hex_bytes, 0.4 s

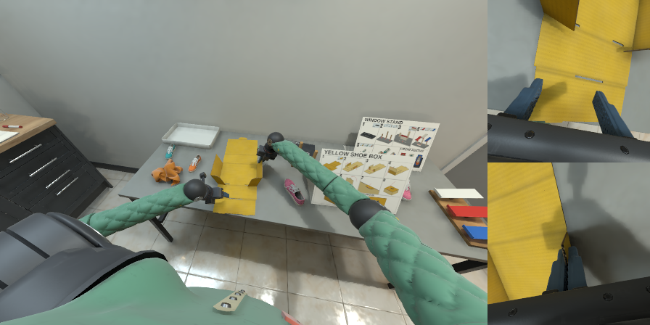R 106 715 727, -29 94 19, 95 31 -7, 2. L -120 709 465, 34 85 41, 94 -33 -10, 72. Base. Head 21 45. Camera 1577, 0 71 71, 100 0 0

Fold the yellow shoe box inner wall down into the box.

7168047DE800800800FFF51C68365376A84C7691A68018007FE800800
